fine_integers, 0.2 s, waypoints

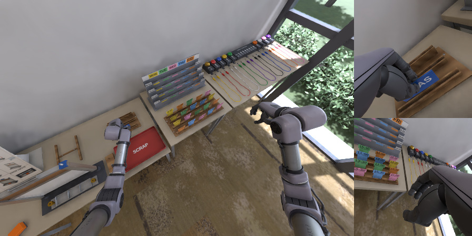R 501 -400 347, 0 0 -100, 100 0 0, 33, tips 15 23 124, 23 70 125, 5 71 125, -11 40 66, -27 37 59. L 556 399 83, 7 4 -100, -88 -47 -8, 0, tips 15 -40 123, 21 -52 125, 5 -52 124, -12 -42 56, -28 -40 52. Base. Head 0 63. Camera 223 0 885, 45 0 -89, 0 -100 0
50069,-39964,34702,22198,22224,17,3287,1485,2286,12415,2258,7038,12518,500,7110,12473,-1131,4009,6597,-2700,3736,5909,55631,39882,8279,-26322,15783,-660,0,1470,-3962,12343,2083,-5196,12528,500,-5161,12411,-1166,-4168,5623,-2760,-3954,5158,0,0,0,-3,10997

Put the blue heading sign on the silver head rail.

50060,-39975,34701,22199,22224,19,3295,1482,2219,12404,2274,7081,12520,500,7115,12470,-1148,4007,6607,-2745,3811,5879,56129,39435,9280,-26423,15609,-653,24,1793,-6327,11222,1987,-3682,11833,500,-4132,11857,-1160,-4219,5570,-2738,-3965,5135,-17,19,0,-9,10999
